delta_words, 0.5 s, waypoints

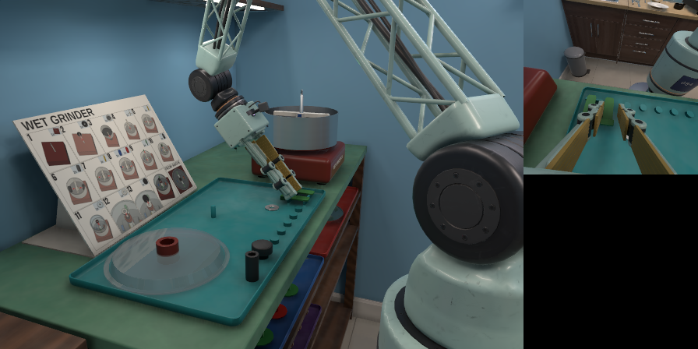R 70 360 1004, 60 77 -23, -36 0 -93, 35. Base. Camera 408, 0 31 95, 100 0 0

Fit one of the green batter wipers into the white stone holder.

R left 18 up 14 away 12 cw 1 B500500500
